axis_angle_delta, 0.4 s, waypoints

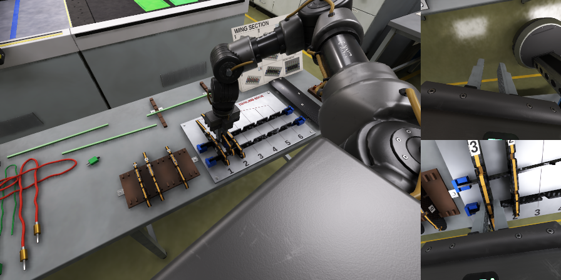R 448 -374 946, 0 1 -100, -19 -98 -1, 12. L 367 447 973, 0 0 -100, -53 -85 0, 26. Base. Camera 109 -48 1523, 48 -39 -79, -63 -78 0

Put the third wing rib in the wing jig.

right position: -1.8 -11.4 -0.7; rotation: -0.93 -0.35 -0.08 0.2; gripper: 0.0
left position: 0.0 0.1 0.0
